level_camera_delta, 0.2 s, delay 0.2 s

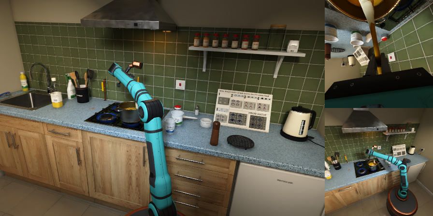R -173 423 1579, 71 61 35, -45 2 89, 13. Base. Camera 720, 1 36 93, 100 -3 0

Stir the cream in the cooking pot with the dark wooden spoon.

R453507474492501516487 B500500500
